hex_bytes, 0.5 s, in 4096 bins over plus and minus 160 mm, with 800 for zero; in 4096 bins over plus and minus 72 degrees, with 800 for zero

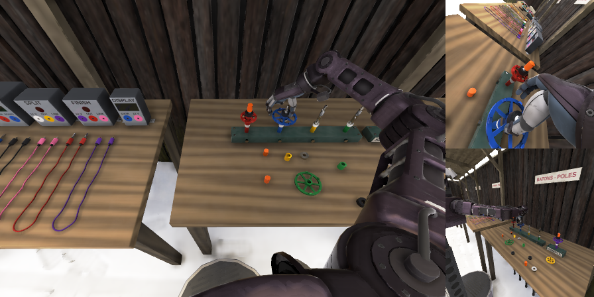R 196 424 489, 0 100 0, -97 0 25, 56, tips 10 -1 104, 20 68 105, 5 68 105, -8 34 56, -18 33 49. Base. Camera 558, 0 79 62, 100 1 0

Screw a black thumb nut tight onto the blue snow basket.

7F37D68038057FF8018F881B85D7EA800800800800800800800800800800800800800800800
